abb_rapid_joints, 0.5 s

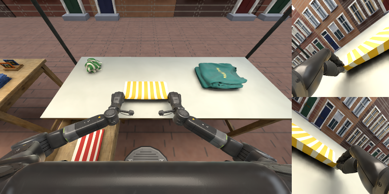R joints 15 39 -52 110 -34 -54 80, 479 -171 860, 57 0 -82, 82 0 57, 0, tips 14 40 124, 20 52 126, 4 51 125, -13 47 122, -28 49 109. L joints 25 43 -66 110 -34 -59 89, 480 167 861, 57 0 -82, -82 0 -57, 0, tips 14 -39 125, 20 -51 126, 4 -50 125, -12 -47 122, -28 -48 109. Torso joints 363. Base. Head 0 54. Camera 66 0 1445, 58 0 -81, 0 -100 0
T_ROB_R: MoveAbsJ [14.9,39.3,-52.2,110.3,-34.4,-53.6,80.0], vmax, fine, tool0;
T_ROB_R: g_MoveTo 0.0;
T_ROB_R: Set_thumb [14.3,40.1,124.5];
T_ROB_R: Set_index [20.2,51.8,125.9];
T_ROB_R: Set_middle [3.8,50.6,124.9];
T_ROB_R: Set_ring [-12.9,46.7,121.9];
T_ROB_R: Set_little [-27.7,48.9,109.1];
T_ROB_L: MoveAbsJ [25.0,43.2,-65.7,110.1,-33.8,-59.1,89.0], vmax, fine, tool0;
T_ROB_L: g_MoveTo 0.0;
T_ROB_L: Set_thumb [14.1,-39.3,125.1];
T_ROB_L: Set_index [20.4,-50.6,125.7];
T_ROB_L: Set_middle [4.5,-49.5,125.1];
T_ROB_L: Set_ring [-12.4,-47.0,121.9];
T_ROB_L: Set_little [-27.7,-48.5,109.3];
Set_torso [362.8];
Set_base [0.0,0.0,0.0];
Set_head [0.1,54.0];

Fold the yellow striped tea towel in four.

T_ROB_R: MoveAbsJ [6.6,40.3,-52.9,112.2,-45.1,-53.9,86.6], vmax, fine, tool0;
T_ROB_R: g_MoveTo 0.3;
T_ROB_R: Set_thumb [19.0,72.0,108.2];
T_ROB_R: Set_index [19.4,32.1,116.8];
T_ROB_R: Set_middle [4.7,43.0,121.1];
T_ROB_R: Set_ring [-12.9,47.2,121.6];
T_ROB_R: Set_little [-27.6,48.9,109.1];
T_ROB_L: MoveAbsJ [17.9,44.6,-67.6,112.1,-43.3,-61.2,94.5], vmax, fine, tool0;
T_ROB_L: Set_thumb [18.6,-73.6,108.3];
T_ROB_L: Set_index [19.2,-30.8,117.0];
T_ROB_L: Set_middle [4.8,-42.0,121.0];
T_ROB_L: Set_little [-27.7,-49.2,109.3];
Set_head [0.0,53.9];
